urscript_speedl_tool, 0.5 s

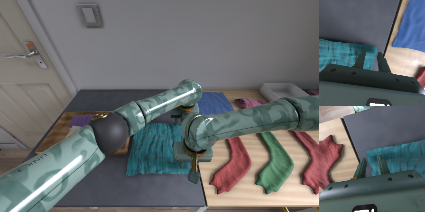R 101 466 201, 0 100 2, -100 0 -2, 33. L 103 467 402, 1 99 17, 100 0 -1, 33. Base. Head 0 42. Camera 499, 0 67 74, 100 0 0

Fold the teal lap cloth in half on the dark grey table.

speedl(in_tool([0.009, -0.002, 0.024, 0.00, 0.00, 0.00]), a=5) # right
rq_move(179) # right
speedl(in_tool([0.000, 0.008, 0.023, 0.00, 0.08, -0.01]), a=5) # left
rq_move(178) # left
set_base([0.000, 0.000, 0.000])
set_head([0.00, 0.00])
